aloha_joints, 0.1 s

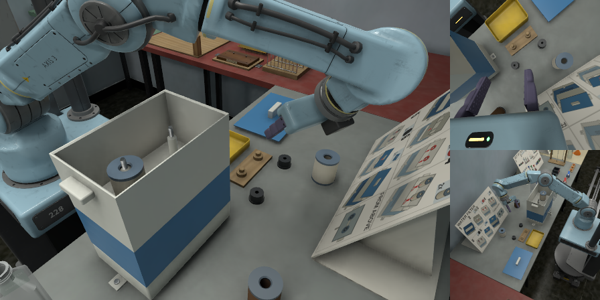R joints -11 54 22 58 -28 119 11, 568 281 204, -58 25 -78, 40 92 0, 62. Torso joints 456. Camera 756 -162 516, -50 60 -63, 78 63 -2
[-0.190, 0.935, 0.389, 1.006, -0.487, 2.070, 0.188, 0.86, 0.456]

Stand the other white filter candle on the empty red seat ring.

[-0.207, 0.965, 0.331, 1.057, -0.190, 1.746, 0.526, 0.86, 0.456]
